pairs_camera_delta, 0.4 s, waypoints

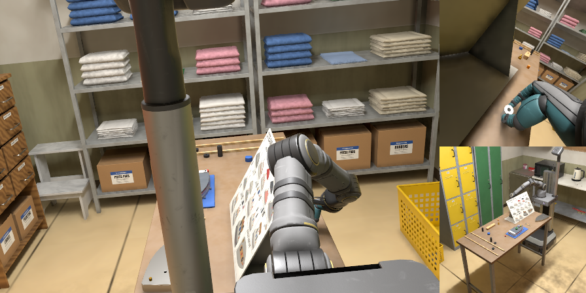R 265 234 1288, -26 90 35, -1 -36 93, 5, tips 12 26 104, 13 51 106, 6 37 56. Base. Camera 728, -9 -93 -36

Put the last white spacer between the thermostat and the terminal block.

position x=+11 y=-29 z=-33 rotation rx=-0.1 ry=-0.5 rz=-0.2 grip=-5 thumb thumb_x=+1 thumb_y=+11 thumb_z=-3 index index_x=+1 index_y=-11 index_z=-3 middle middle_x=+0 middle_y=+0 middle_z=-2 | base forward=+0 left=+0 turn_left=+0.0
